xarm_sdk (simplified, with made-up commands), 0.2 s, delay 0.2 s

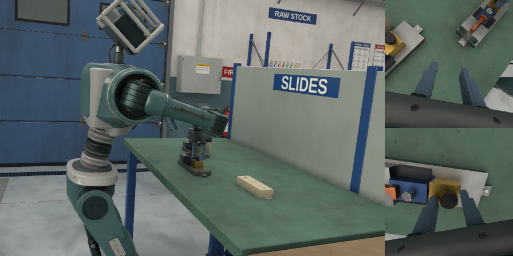R 420 94 71, 0 -1 -100, 37 -93 1, 36. L 393 375 154, 30 -50 -82, -86 -51 0, 36. Base. Camera -231 -1392 451, 38 91 -15, 93 -37 7
right.set_servo_cartesian([419.9, 94.0, 71.4, 179.6, 0.2, 21.4])
right.set_gripper_position(278)
left.set_servo_cartesian([393.1, 374.8, 153.7, 180.0, -35.4, -59.3])
left.set_gripper_position(280)
base.move(0.0, 0.0, 0.0)

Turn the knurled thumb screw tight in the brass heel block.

right.set_servo_cartesian([419.9, 94.2, 72.3, 180.0, 0.5, 68.6])
left.set_servo_cartesian([393.0, 374.8, 153.5, 179.9, -35.4, -59.3])
base.move(0.0, -0.2, 0.0)
